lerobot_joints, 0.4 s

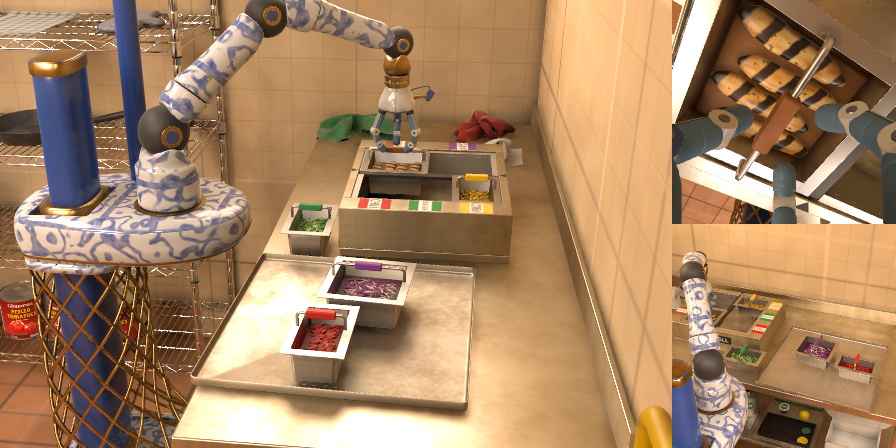R joints -37 42 -11 70 8 69 115, 546 293 156, 0 1 -100, 2 -100 -1, 50, tips 0 -32 146, 28 17 147, -29 17 147. Torso joints 583. Base. Camera 677 -1725 814, -13 91 -40, 99 14 -1
{"j1.pos": -37.4, "j2.pos": 41.9, "j3.pos": -11.2, "j4.pos": 69.8, "j5.pos": 8.5, "j6.pos": 68.6, "j7.pos": 115.1, "grip.pos": 35, "thumb_x.pos": 0.0, "thumb_y.pos": -32.5, "thumb_z.pos": 146.1, "index_x.pos": 28.3, "index_y.pos": 16.5, "index_z.pos": 146.8, "middle_x.pos": -28.5, "middle_y.pos": 16.8, "middle_z.pos": 146.8, "t1.pos": 583.0, "forward.pos": 0.0, "left.pos": 0.0, "turn_left.pos": 0.0}

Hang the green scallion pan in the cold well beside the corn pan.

{"j1.pos": -36.2, "j2.pos": 31.2, "j3.pos": -12.3, "j4.pos": 85.4, "j5.pos": 7.5, "j6.pos": 63.9, "j7.pos": 111.5, "grip.pos": 35, "thumb_x.pos": 0.0, "thumb_y.pos": -32.6, "thumb_z.pos": 146.1, "index_x.pos": 28.0, "index_y.pos": 15.9, "index_z.pos": 146.1, "middle_x.pos": -28.5, "middle_y.pos": 16.7, "middle_z.pos": 146.8, "t1.pos": 583.0, "forward.pos": 0.0, "left.pos": 0.0, "turn_left.pos": 0.0}
